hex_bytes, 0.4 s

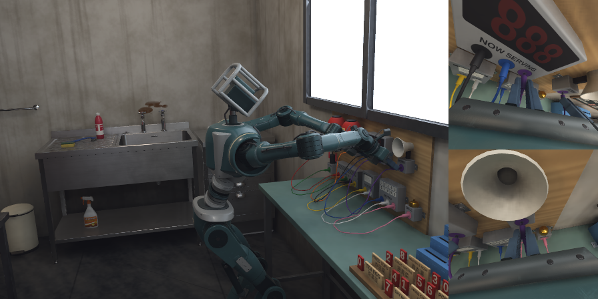R 670 459 1615, 75 65 14, 20 -2 -98, 12. L 640 460 1773, 81 57 -14, 17 -46 -87, 12. Base. Camera 717, -1 22 98, 100 4 0

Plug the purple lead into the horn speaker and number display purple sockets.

88380288580680F801FFF89C7D58917FA842803FFF7FD8007FD
